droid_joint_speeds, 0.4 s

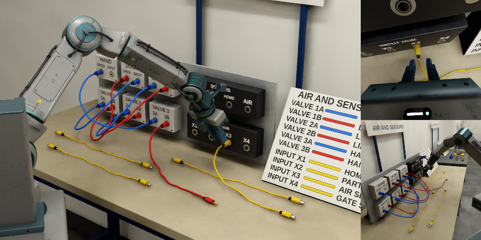R joints 45 43 -40 93 63 36 -60, 283 -622 106, 26 -43 -86, -85 -53 1, 25. Torso joints 475. Base. Camera -1398 -140 847, 91 -19 -36, -21 -98 -1

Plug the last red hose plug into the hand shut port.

[-0.30, -0.01, -0.32, 0.19, -0.10, -0.16, 0.69, 0.78, 0.000, 0.000, 0.000, 0.000]
